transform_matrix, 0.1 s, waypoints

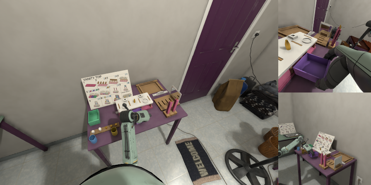R 531 -231 75, 30 -1 -95, -5 -100 -1, 78, tips 20 7 149, 31 104 150, 9 104 150, -14 52 67. Base. Head -23 43. Camera 106 -33 805, 67 -29 -69, -40 -92 0
matrix: 0.951 -0.045 0.305 0.531 -0.045 -0.999 -0.007 -0.231 0.305 -0.007 -0.952 0.075; gripper: 0.078; thumb: 0.020 0.007 0.149; index: 0.031 0.104 0.150; middle: 0.009 0.104 0.150; ring: -0.014 0.052 0.067
base: 0.000 0.000 0.000
head: -0.409 0.759

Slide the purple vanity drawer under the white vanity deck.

matrix: 0.954 -0.051 0.296 0.531 -0.050 -0.999 -0.010 -0.234 0.296 -0.005 -0.955 0.077; gripper: 0.063; thumb: 0.020 0.027 0.148; index: 0.030 0.094 0.150; middle: 0.008 0.093 0.149
base: -0.001 0.000 0.000
head: -0.409 0.775
